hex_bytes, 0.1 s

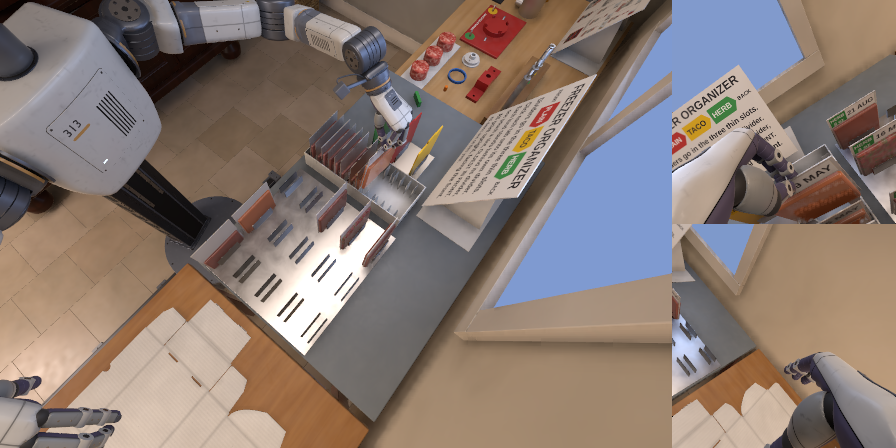R -331 441 -75, 0 100 0, 93 0 -37, 96, tips 15 -12 123, 21 106 124, 4 106 125, -13 107 122, -28 104 102. L 133 663 464, -1 99 -13, -78 7 62, 0, tips 15 -42 123, 24 -51 126, 6 -52 124, -10 -43 56, -22 -42 51. Base. Camera 906, 1 94 35, 100 -1 0

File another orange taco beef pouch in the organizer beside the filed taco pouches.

800800800800800800000800800800800800800800800800800800800800800800800800800800800800FFF800800800800800800800800800800800800800800800800800800
